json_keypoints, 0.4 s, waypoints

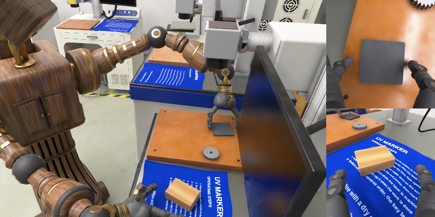R 742 174 30, 11 93 -36, 99 -6 13, 126, tips 0 -76 145, 23 103 129, 0 74 147, -23 103 129. L 596 620 25, 36 -27 -89, -60 -80 0, 104, tips 0 62 145, 23 -99 133, 0 -60 147, -23 -99 133. Camera 1080 -114 702, -64 51 -58, 62 79 1
{"right": {"points": [729.4, 62.7, 72.7, 670.2, 178.8, 20.4, 814.7, 169.4, 39.7], "thumb": [0.0, -75.6, 145.0], "index": [23.0, 102.5, 128.6], "middle": [0.0, 73.7, 146.7], "ring": [-23.0, 102.5, 128.6]}, "left": {"points": [552.6, 652.5, 131.9, 558.7, 570.3, 24.8, 632.8, 670.0, 24.5], "thumb": [0.0, 61.9, 145.2], "index": [23.0, -98.8, 132.5], "middle": [0.0, -60.1, 147.0], "ring": [-23.0, -98.8, 132.6]}}

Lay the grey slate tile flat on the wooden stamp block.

{"right": {"points": [729.4, 62.6, 72.6, 670.0, 178.7, 20.4, 814.6, 169.3, 39.7], "thumb": [0.0, -75.3, 145.1], "index": [23.0, 101.7, 129.2], "middle": [0.0, 73.6, 146.8], "ring": [-23.0, 101.7, 129.2]}, "left": {"points": [553.5, 653.0, 120.3, 559.6, 570.6, 13.2, 633.8, 670.6, 12.9], "thumb": [0.0, 62.0, 145.1], "index": [23.0, -101.9, 129.6], "middle": [0.0, -60.5, 147.0], "ring": [-23.0, -101.9, 129.6]}}
